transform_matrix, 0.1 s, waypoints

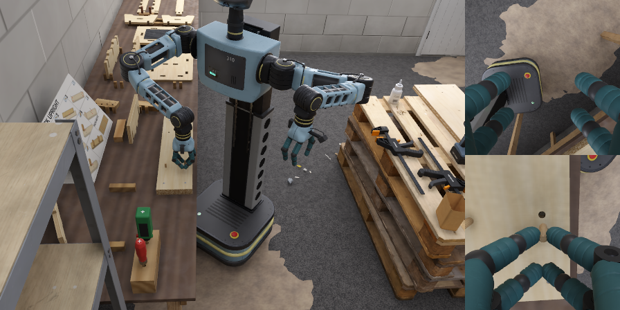R 383 10 74, 0 0 -100, -57 82 0, 4, tips 19 -9 132, 19 11 132, -19 6 130, -19 -7 130. L 289 436 280, 0 0 -100, 99 -14 0, 54, tips 19 35 131, 19 -35 131, -19 -35 131, -19 35 131. Base. Camera 1245 798 1105, -64 -42 -65, -58 82 5
right matrix: -0.819 -0.574 0.002 0.383 -0.574 0.819 0.001 0.010 -0.002 -0.001 -1.000 0.074; gripper: 0.004; thumb: 0.019 -0.009 0.132; index: 0.019 0.011 0.132; middle: -0.019 0.006 0.130; ring: -0.019 -0.007 0.130
left matrix: 0.140 0.990 0.002 0.289 0.990 -0.140 -0.002 0.436 -0.002 0.002 -1.000 0.280; gripper: 0.054; thumb: 0.019 0.035 0.131; index: 0.019 -0.035 0.131; middle: -0.019 -0.035 0.131; ring: -0.019 0.035 0.131
base: 0.000 0.000 0.000

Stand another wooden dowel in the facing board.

right matrix: -0.824 -0.567 -0.001 0.381 -0.567 0.824 -0.006 0.008 0.004 -0.004 -1.000 0.073; gripper: 0.000; thumb: 0.019 -0.005 0.130; index: 0.019 0.004 0.129; middle: -0.019 0.003 0.129; ring: -0.019 -0.004 0.129
left matrix: 0.139 0.990 0.007 0.289 0.990 -0.139 0.007 0.435 0.008 0.006 -1.000 0.280; gripper: 0.055; thumb: 0.019 0.035 0.132; middle: -0.019 -0.036 0.132; ring: -0.019 0.036 0.131
base: -0.001 -0.001 0.000
